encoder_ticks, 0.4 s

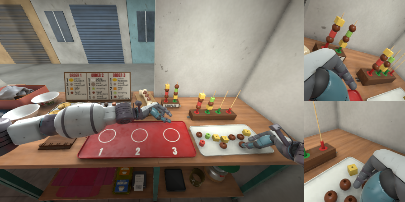R joints 108 89 -92 134 33 -63 123, 623 -409 58, 39 32 -87, 64 -77 0, 27, tips 21 25 153, 22 90 155, 9 55 93. L joints 95 56 -79 120 48 -22 100, 680 -5 107, -7 -89 -44, -100 6 3, 16, tips 21 -32 153, 23 -83 155, 8 -54 92. Torso joints 380. Base. Head 10 34. Camera 240 15 508, 82 14 -56, 17 -98 0
3277,3063,998,3574,2420,1333,3442,27,21,25,153,22,90,155,9,55,93,3125,2685,1154,3418,2595,1800,3191,16,21,-32,153,23,-83,155,8,-54,92,380,0,0,2048,2161,2434

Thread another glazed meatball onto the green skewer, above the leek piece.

3248,3044,986,3560,2378,1345,3473,19,21,31,153,22,85,155,9,55,92,3125,2685,1155,3419,2594,1800,3192,16,21,-33,153,23,-82,155,8,-54,92,380,0,0,2048,2161,2434
